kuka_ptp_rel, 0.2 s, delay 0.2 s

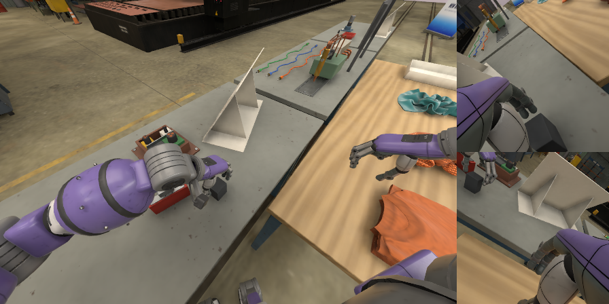R joints 111 131 -97 122 111 -53 -43, 241 -460 142, 0 0 -100, 91 42 0, 47, tips 15 16 124, 24 78 126, 6 78 125, -10 40 66. L joints 75 27 -74 122 42 -71 28, 374 -68 62, 0 0 -100, -51 86 0, 63, tips 15 -8 124, 23 -86 125, 6 -86 125, -10 -40 66. Torso joints 459. Base. Head -19 50. Camera 147 -25 491, 61 -21 -77, -33 -95 0

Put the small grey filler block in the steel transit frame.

L: GRIP(49.6)
L: SET_thumb({thumb_x 0.1, thumb_y -2.6, thumb_z 0.0})
L: SET_index({index_x 0.0, index_y 3.7, index_z 0.0})
L: SET_middle({middle_x 0.0, middle_y 3.6, middle_z 0.0})
